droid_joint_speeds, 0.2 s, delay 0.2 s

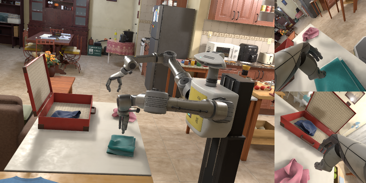R joints 58 110 -62 103 -85 47 -160, 536 -518 192, 0 0 -100, 99 -11 0, 44, tips 14 21 134, 25 81 135, 7 81 135, -11 81 131. L joints 96 32 -91 108 102 -40 -15, 516 -113 64, 3 9 -100, 23 97 9, 44, tips 14 -21 134, 25 -81 135, 7 -81 135, -11 -82 132. Torso joints 605. Base. Camera 830 1331 762, -24 -93 -29, -97 21 11

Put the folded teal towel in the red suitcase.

[0.00, 0.00, 0.00, 0.00, 0.00, 0.00, 0.00, 0.58, 0.000, 0.000, 0.000, 0.000, 0.000, 0.000, 0.000, 0.000, 0.000, 0.000, 0.000, 0.000, -0.09, -0.04, -0.06, -0.03, -0.11, 0.06, 0.00, 0.57, 0.000, 0.000, 0.000, 0.000, 0.000, 0.000, 0.000, 0.000, 0.000, 0.000, 0.000, 0.000, 0.000, 0.000, 0.000, 0.00]
